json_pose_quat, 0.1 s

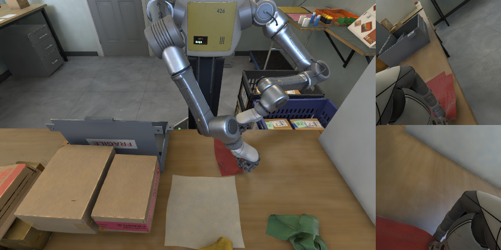R 649 131 25, -1 -4 -100, 27 96 -4, 0, tips 17 43 133, 18 59 134, 7 49 68, -11 47 60. L 457 144 24, 0 -1 -100, -14 99 -1, 0, tips 17 -43 133, 18 -58 134, 7 -49 68, -11 -46 60. Base. Camera 1099 -71 682, -72 -3 -69, -3 100 -1
{"right": {"position": [0.649, 0.131, 0.025], "rotation": [0.004, -0.138, -0.990, 0.020], "gripper": 0.000, "thumb": [0.017, 0.043, 0.133], "index": [0.018, 0.059, 0.134], "middle": [0.007, 0.049, 0.068], "ring": [-0.011, 0.047, 0.060]}, "left": {"position": [0.457, 0.144, 0.024], "rotation": [0.001, -0.070, 0.998, -0.004], "gripper": 0.000, "thumb": [0.017, -0.043, 0.133], "index": [0.018, -0.058, 0.134], "middle": [0.007, -0.049, 0.068], "ring": [-0.011, -0.046, 0.060]}, "base": [0.000, 0.000, 0.000]}

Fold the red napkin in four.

{"right": {"position": [0.649, 0.131, 0.024], "thumb": [0.017, 0.051, 0.131], "index": [0.019, 0.051, 0.131]}, "left": {"position": [0.456, 0.144, 0.023], "thumb": [0.018, -0.051, 0.131], "index": [0.019, -0.051, 0.132], "middle": [0.007, -0.048, 0.068]}}
